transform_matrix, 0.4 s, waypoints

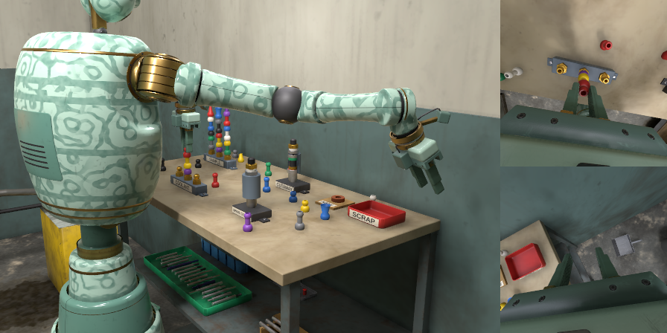R 342 -794 1022, 44 -25 -86, -50 -87 0, 44. L 367 22 988, 0 0 -100, -26 -97 0, 18. Base. Camera -742 -1181 1347, 74 62 -25, 64 -77 -1
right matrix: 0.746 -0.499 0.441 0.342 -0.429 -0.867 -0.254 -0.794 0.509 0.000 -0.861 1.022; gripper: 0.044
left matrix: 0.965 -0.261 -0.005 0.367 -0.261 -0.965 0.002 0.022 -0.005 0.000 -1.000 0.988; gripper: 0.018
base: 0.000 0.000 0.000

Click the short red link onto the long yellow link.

right matrix: 0.747 -0.499 0.440 0.344 -0.429 -0.867 -0.254 -0.794 0.508 0.001 -0.861 1.021
left matrix: 0.966 -0.257 -0.012 0.367 -0.257 -0.966 0.010 0.023 -0.014 -0.007 -1.000 0.979; gripper: 0.000
